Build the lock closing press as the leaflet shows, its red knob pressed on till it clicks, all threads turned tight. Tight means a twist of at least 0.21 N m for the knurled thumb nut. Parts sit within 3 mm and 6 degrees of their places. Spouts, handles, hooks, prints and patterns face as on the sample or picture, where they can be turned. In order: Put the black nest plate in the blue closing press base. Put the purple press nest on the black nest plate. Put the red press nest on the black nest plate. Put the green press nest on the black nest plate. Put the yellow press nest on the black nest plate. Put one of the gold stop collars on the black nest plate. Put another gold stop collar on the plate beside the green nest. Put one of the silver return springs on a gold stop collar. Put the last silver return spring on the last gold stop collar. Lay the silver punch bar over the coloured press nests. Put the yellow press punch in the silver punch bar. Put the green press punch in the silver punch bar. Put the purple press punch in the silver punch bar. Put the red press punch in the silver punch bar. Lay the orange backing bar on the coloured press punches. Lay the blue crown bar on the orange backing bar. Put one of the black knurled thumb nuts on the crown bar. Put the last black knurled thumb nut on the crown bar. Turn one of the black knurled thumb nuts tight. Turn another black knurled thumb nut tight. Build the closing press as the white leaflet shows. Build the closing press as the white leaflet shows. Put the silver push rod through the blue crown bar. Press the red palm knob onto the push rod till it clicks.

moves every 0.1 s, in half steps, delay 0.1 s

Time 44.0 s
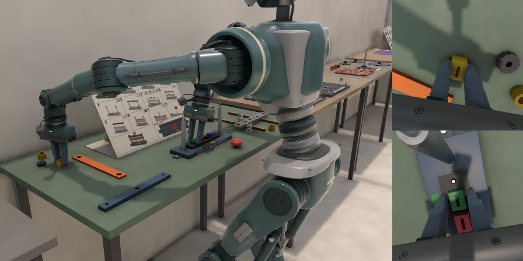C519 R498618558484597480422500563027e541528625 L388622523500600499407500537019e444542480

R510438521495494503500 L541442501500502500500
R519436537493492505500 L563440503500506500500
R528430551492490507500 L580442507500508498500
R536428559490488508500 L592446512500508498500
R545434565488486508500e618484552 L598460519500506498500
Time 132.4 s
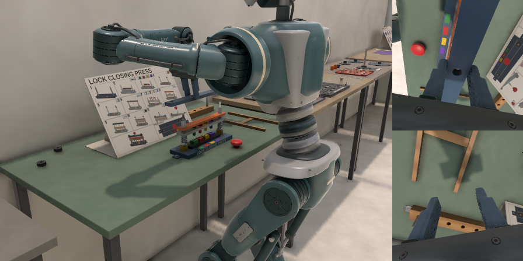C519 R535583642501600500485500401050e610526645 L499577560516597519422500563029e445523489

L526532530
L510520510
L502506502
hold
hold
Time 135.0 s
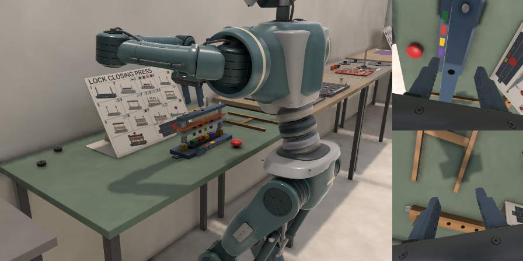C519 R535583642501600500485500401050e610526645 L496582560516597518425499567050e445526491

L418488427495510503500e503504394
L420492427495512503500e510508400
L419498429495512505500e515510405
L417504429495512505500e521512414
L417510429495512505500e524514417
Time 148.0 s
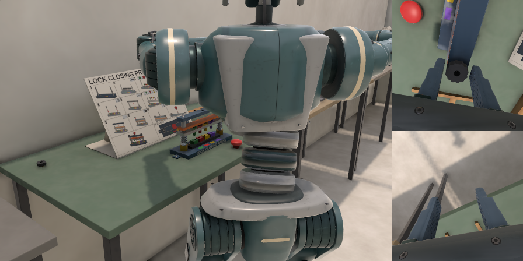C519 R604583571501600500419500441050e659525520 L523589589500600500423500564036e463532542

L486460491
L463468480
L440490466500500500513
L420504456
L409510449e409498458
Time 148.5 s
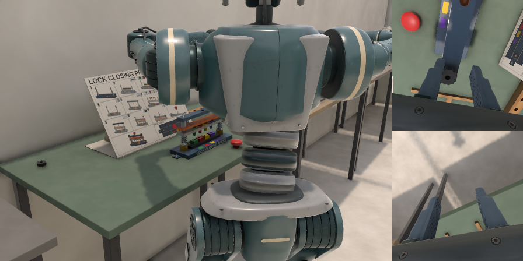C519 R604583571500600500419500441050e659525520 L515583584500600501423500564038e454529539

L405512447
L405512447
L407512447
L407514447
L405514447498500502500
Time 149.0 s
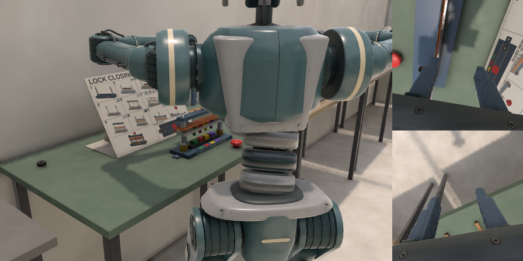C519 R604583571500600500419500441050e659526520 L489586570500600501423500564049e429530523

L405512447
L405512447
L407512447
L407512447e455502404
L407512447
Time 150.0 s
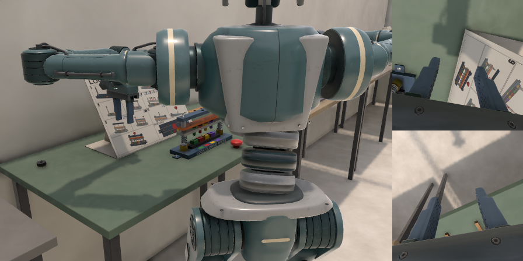C519 R604583571500600500419500441050e659526520 L434593538500600500423500564049e404535467

L404514452
L403516458
L401520464
L397522474e504504470
L396526479e503504486
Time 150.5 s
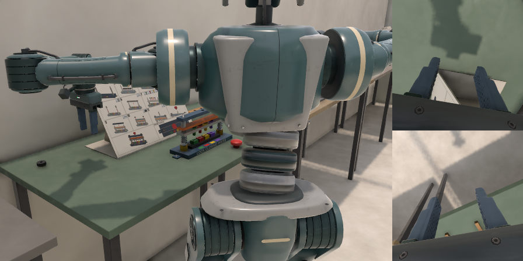C519 R604583571500600500419500441050e660526520 L409597527500600500423500564049e405535452

L396528488e500502502
L397530494e497500516
L400534497
L406538498
L433542500
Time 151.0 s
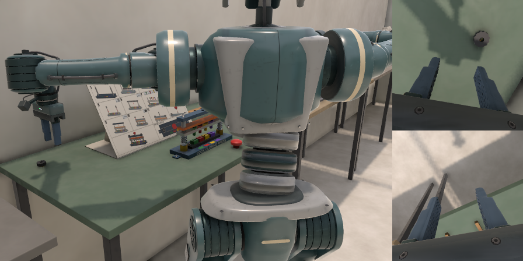C519 R604583571501600500419500441050e660526520 L380605524500600500423500564049e405535454

L463540500
L483524502
hold
hold
hold
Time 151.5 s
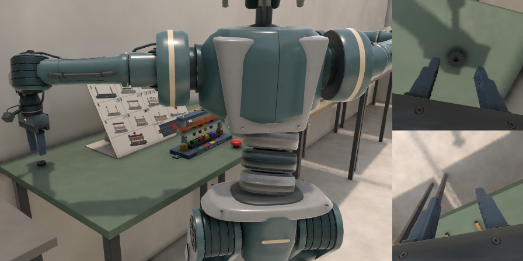C519 R604583571501600500419500441050e659526520 L370613523500600500423500564049e404536460

hold
L502518500500498500500
L502534500
L502538500
L500534500
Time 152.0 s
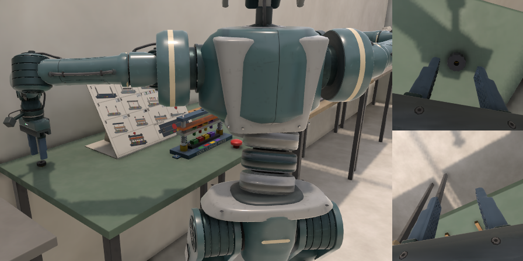C519 R604583571501600500419500441050e659526520 L370618523499600500423500563049e404536461

L500530500
L498524500
L498514498
L500504500500500502500
hold
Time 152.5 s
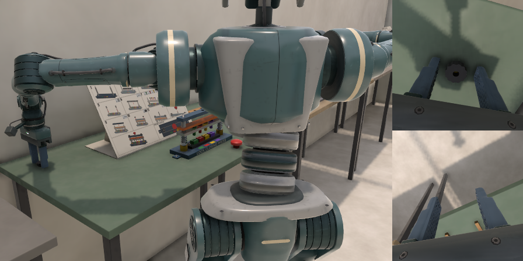C519 R604583571501600500419500441050e659526520 L370624523499600500423500563049e404537463

L500500500500500500460
L500500500500500500460
L500500500500500500460
L500500500500500500464
hold
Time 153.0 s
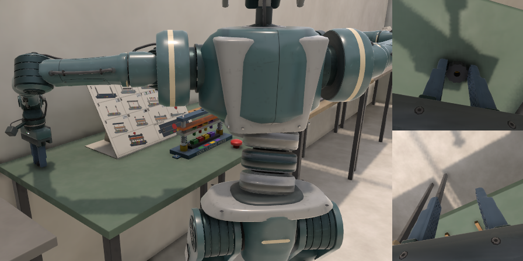C519 R604583571501600500419500441050e659526520 L370624523499600499423499563029e404537463

hold
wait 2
L510480500
L523460499
L544454497
L564458496
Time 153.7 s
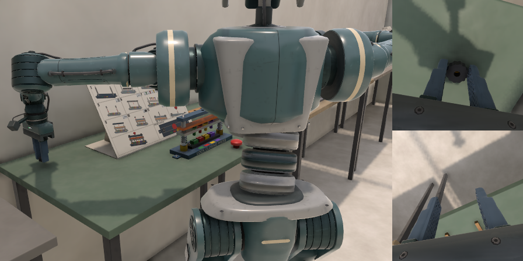C519 R604583571501600500419500441050e659526520 L374618523499600500423499563028e404536460

L581460495
L591460495
L593460494
L593460494
L595460494e502504482
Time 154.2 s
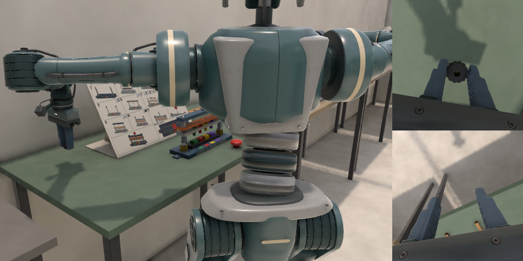C519 R604583571501600500419500441050e659526520 L400606522498600500423499563028e406533448

L595460496
L594460500
L596462502
L596464509
L597466515
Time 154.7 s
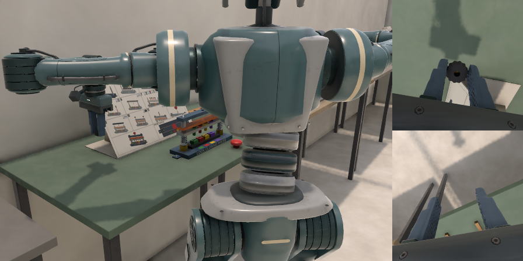C519 R604583571501600500419500441050e659526520 L424596522498600500423499563028e406534448

L595468523
L594470527
L593472533
L592476538
Re500502500 L591478542e513496611
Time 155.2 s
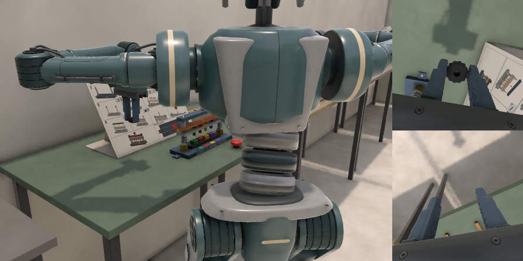C519 R604583571501600500419500441050e659526520 L450587529499600500423499563028e404535468

L591476542
L589474542
L589478542
L589482542
L586488539
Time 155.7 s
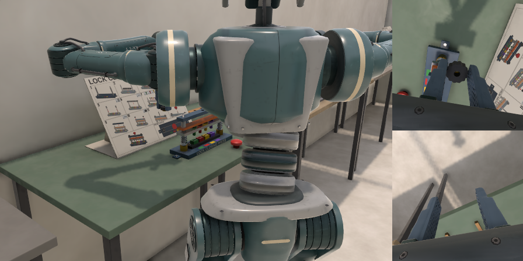C519 R604583571501600500419500441050e659526520 L476581541499600499422500563028e411534499

L563504530
L537518518
L517516508
hold
hold
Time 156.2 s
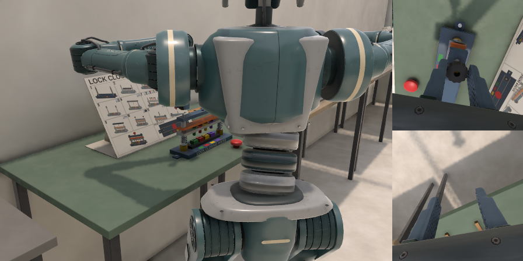C519 R604583571501600500419500441050e659526520 L488582547499600499422500563028e421534515

hold
L500514498
L500526498498502500500e498506500
L500526500e497504497
L500518502
L500510500
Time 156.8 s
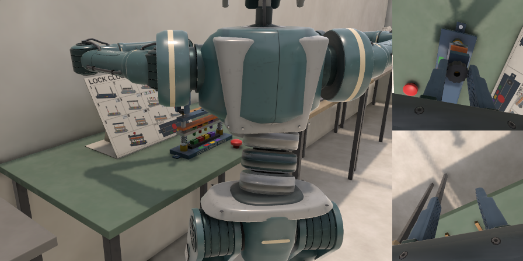C519 R604583571501600500419500441050e660526520 L488587547499600499423500564028e420535515

hold
L500502500500500498500
hold
hold
L500502500500500500510
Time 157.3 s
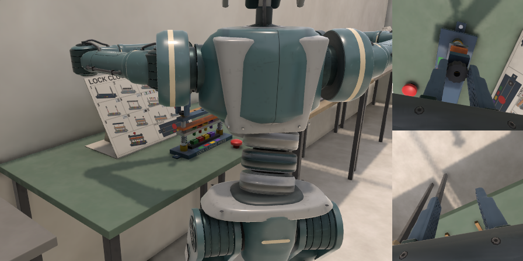C519 R604583571501600500419500441050e660526520 L488588547500600499423500564028e420536514

L500502500500500500508
hold
hold
hold
hold
R476498497500498500500 L500478502500498500500
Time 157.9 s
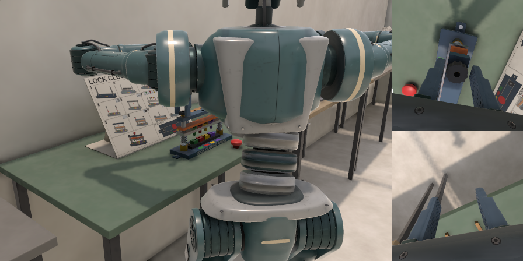C519 R604583571501600500419500441050e660526520 L488588547500600499423500564036e420536514

R451494491500494500500 L499458504500492500513
R427490488500492500500 L495458511500480500500
R411488487500490500500e456482550 L494468519500470500500
R403488485500488500500e447478554 L495476523500464500500
R401488485500488500500e439476554 L495480523500462500500
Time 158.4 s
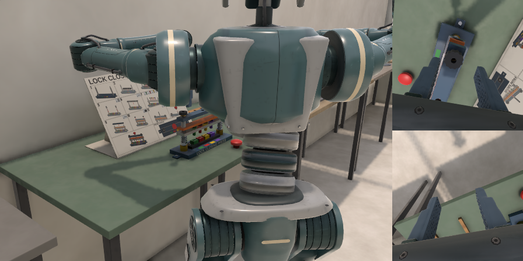C519 R589581569501600500423500436050e653524529 L487580549500600499415500552049e421533515

R401486485500490500500 L495482521502462500500
R403486485500490502500 L495484521502466500500
R401488485500488502500 L496488518500472500500
R401488485500488500500 L497492512500480500500
R403488485500490500500 L499496506500490500500
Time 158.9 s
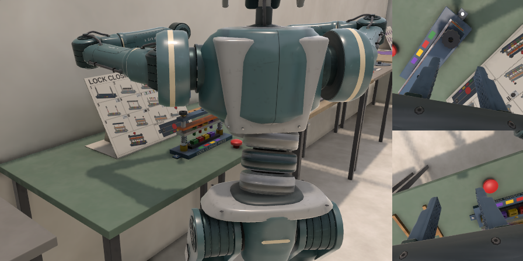C519 R562578564501600500430501428050e634519543 L486575555500600500402500521049e422530516

R409488484500490502500e422484528
R429492489500492502500
R450494493500494500500
R474496496
hold
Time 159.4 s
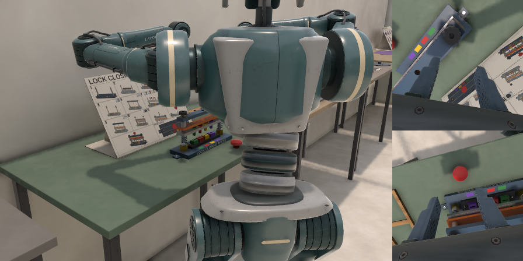C519 R540575561501600500437501423050e614516550 L486574556500600499401500517049e422530517

hold
hold
hold
hold
B501499502
B502496506
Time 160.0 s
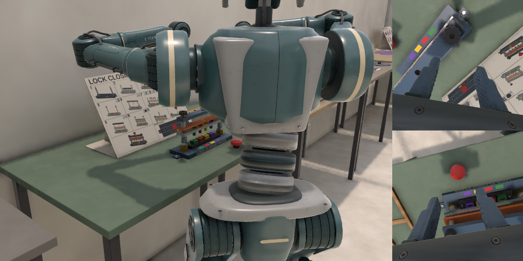C519 R539575561501600500437501422050e613516550 L486574556500600500401500517049e422530517

B503492511
B504488517
B505484523
B507481529
B509478534
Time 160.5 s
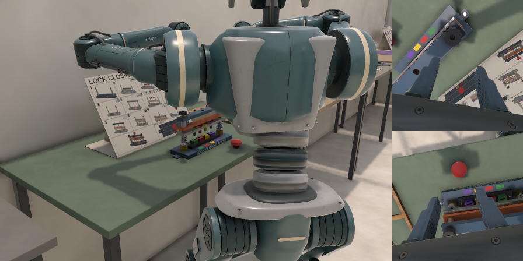C519 R539575563501600500442501419050e613516557 L486574555500600500401500511049e424530513

B510475539
B511472543
B512469546
B513467549
B513466552
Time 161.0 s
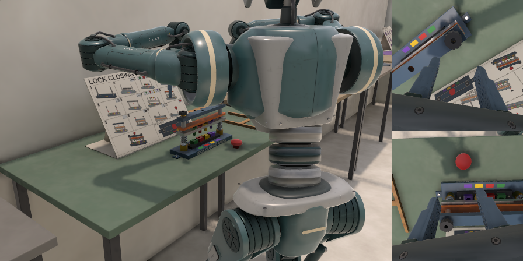C519 R536575570501600500456501410050e611516574 L485574553500600500400500494049e431530502

B514465554
B514464555
B515463556
B515463556
B515464555
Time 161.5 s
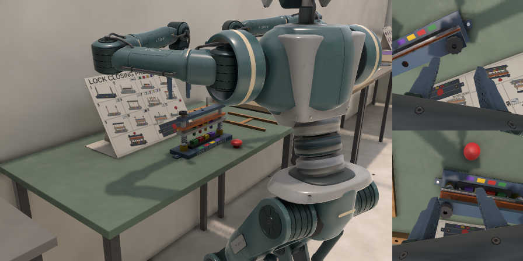C519 R532575578501600500476501403050e604516598 L485574551500600500404500473049e443530489

B514465554
B513466552
B512468549
B512470545
B511473542
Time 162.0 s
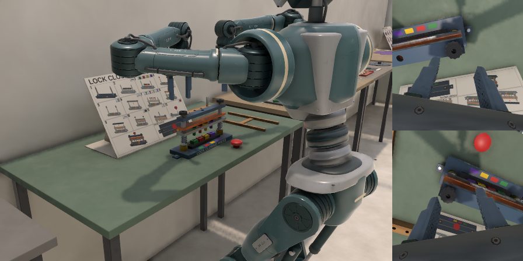C519 R526575584501600500496501400050e592516618 L486574548500600500411500455049e457530479

B510475538
B508478533
R500500500500500502500 B507482527
B505486522
B504489517
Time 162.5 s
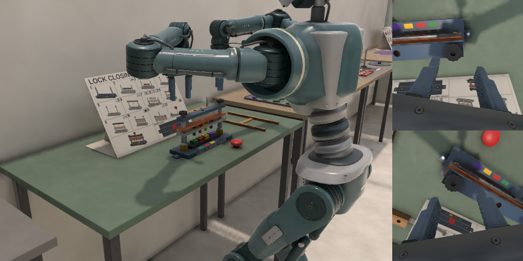C519 R521575587500600500509500400050e582516631 L486574547500600500418500443049e467530475

R500500498 B503493511
B501497505
hold
hold
hold
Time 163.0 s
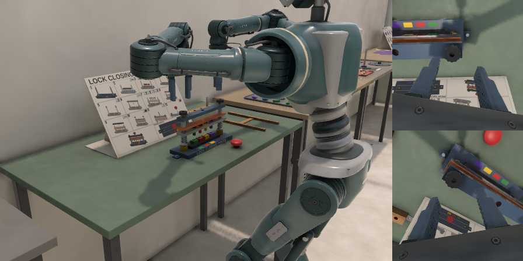C519 R520575588500600500512500401050e579516634 L486574546500600500419500441049e470530473

hold
R507522504
R513542505500502500500
R513548507
R509544506
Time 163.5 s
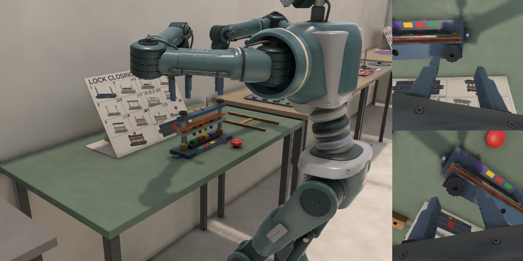C519 R522581588500600500511500401050e580518635 L486574546500600500419500441049e470530473

R505538503
R502530500
R500518500
hold
hold
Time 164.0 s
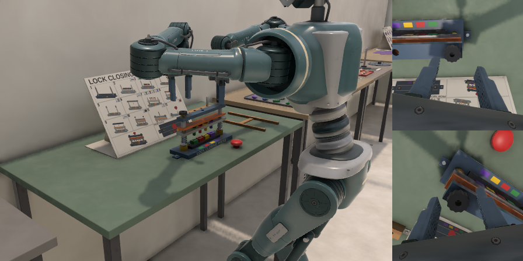C519 R523589589500600500511500401050e580523636 L486574546500600500419500441049e470530473

R500498500500500498460
R500498500500500498460
R500500500500500500460
R500500500500500502460
R500500500500500500467
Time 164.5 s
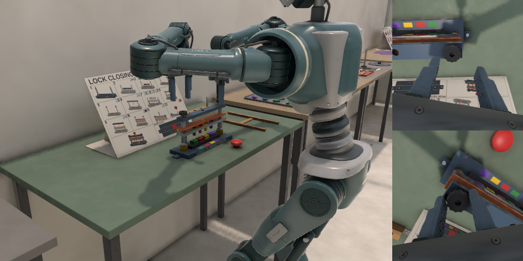C519 R523589589501600500511500401030e580523636 L486574546500600500419500441049e470530473

hold
hold
hold
L505522503
L510544508500502500500
L508548508
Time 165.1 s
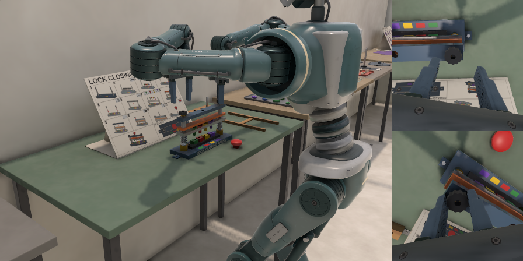C519 R523589589501600500511500401029e580523636 L487578547500600500419500441049e470531474

L507542506
L505536503
L502530502
L500518500
hold
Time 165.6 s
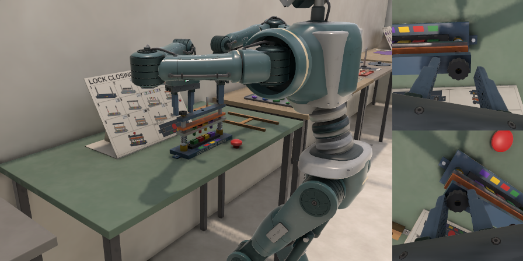C519 R523589589501600500511500401029e580523636 L489588548500600500419500442049e470536475

hold
L500500500500500500460
L500500500500500500460
L500500500500500500460
L500500500500500500465
